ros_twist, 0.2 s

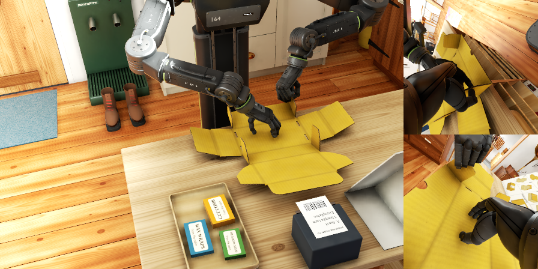R 521 -12 14, 0 1 -100, 21 98 1, 43, tips 14 15 103, 17 70 105, 3 71 105, -11 73 102, -24 74 91. L 440 109 48, 29 25 -92, -18 96 20, 0, tips 14 -31 90, 16 -43 92, 6 -38 53, -8 -35 48, -18 -34 43. Base. Camera 1597 -351 896, -78 11 -62, 19 98 -7

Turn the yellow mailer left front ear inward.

right_twist: {linear: {x: 0.000, y: 0.000, z: 0.000}, angular: {x: 0.00, y: 0.00, z: 0.00}}
right_gripper: {position: 0.050}
right_thumb: {thumb_x: 0.000, thumb_y: 0.000, thumb_z: 0.000}
right_index: {index_x: 0.000, index_y: 0.000, index_z: 0.000}
right_middle: {middle_x: 0.000, middle_y: 0.000, middle_z: 0.000}
right_ring: {ring_x: 0.000, ring_y: 0.000, ring_z: 0.000}
right_little: {little_x: 0.000, little_y: 0.000, little_z: 0.000}
left_twist: {linear: {x: 0.071, y: 0.005, z: 0.005}, angular: {x: -0.08, y: 0.73, z: 0.08}}
left_gripper: {position: 0.000}
left_thumb: {thumb_x: 0.000, thumb_y: 0.000, thumb_z: 0.000}
left_index: {index_x: 0.000, index_y: 0.000, index_z: 0.000}
left_middle: {middle_x: 0.000, middle_y: 0.000, middle_z: 0.000}
left_ring: {ring_x: 0.000, ring_y: 0.000, ring_z: 0.000}
left_little: {little_x: 0.000, little_y: 0.000, little_z: 0.000}
cmd_vel: {linear: {x: 0.000, y: 0.000}, angular: {z: 0.00}}
